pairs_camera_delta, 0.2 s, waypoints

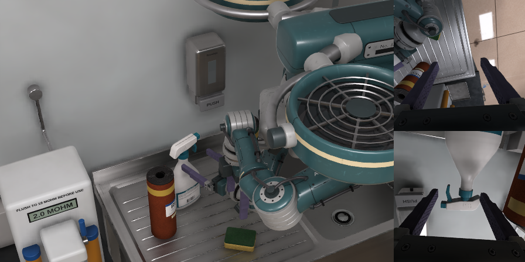R 4 81 1788, -67 -42 62, -74 45 -50, 80. L 93 161 1524, 2 76 65, 28 62 -73, 80. Camera 2171, -2 -76 -65

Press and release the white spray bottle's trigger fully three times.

R: position x=+23 y=+10 z=-26 rotation rx=+0.1 ry=+0.0 rz=+0.1
